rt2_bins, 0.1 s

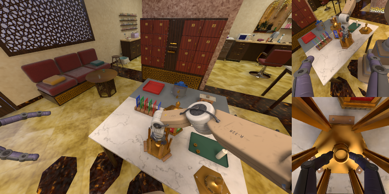R 432 -156 66, 14 -12 -98, -58 -82 1, 32, tips 0 -23 146, 0 25 146. L 323 301 480, 28 -78 -56, -96 -21 -19, 126, tips 0 75 146, 0 -74 147. Base. Camera 100 -10 766, 77 -12 -63, -15 -99 0

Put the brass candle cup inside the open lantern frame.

0 127 128 127 128 128 128 221 128 128 128 128 128 128 128 128 128 128 128 128 0 128 128 128 128 128 128 128 128 128
